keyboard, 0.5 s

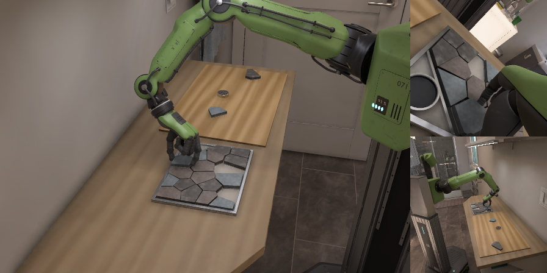R -57 702 1008, -6 98 -20, 93 -2 -37, 32, tips 16 14 124, 15 78 125, 7 45 62, -10 43 55. Base. Camera 732, 0 53 85, 100 -1 0

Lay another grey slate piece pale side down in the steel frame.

> z8 thumb 0 -13 1 index 0 13 1 middle 0 -1 4 ring 0 0 2
